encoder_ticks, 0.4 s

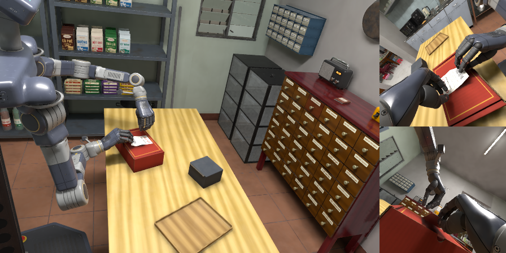R joints 47 17 -122 85 -94 -76 108, 456 8 930, 92 1 -39, 39 0 92, 0, tips 15 42 123, 21 53 125, 4 54 124, -12 49 121, -28 51 109. L joints 30 73 -83 69 101 -67 -55, 535 54 951, 0 0 -100, -5 100 0, 5, tips 15 -36 125, 21 -57 125, 4 -57 125, -12 -57 121, -27 -60 109. Torso joints 621. Base. Camera 23 -1070 1727, 50 70 -51, 85 -50 15
2588,2241,660,3020,979,1181,3275,0,15,42,123,21,53,125,4,54,124,-12,49,121,-28,51,109,2386,2879,1103,2837,3198,1287,1425,5,15,-36,125,21,-57,125,4,-57,125,-12,-57,121,-27,-60,109,621,0,0,2048

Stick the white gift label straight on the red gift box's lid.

2583,2239,656,3000,969,1169,3293,0,16,49,120,21,48,122,5,51,123,-12,49,120,-28,51,109,2313,2848,1096,2799,3163,1335,1447,6,15,-36,125,21,-57,126,4,-56,125,-12,-57,121,-27,-60,109,621,0,0,2048
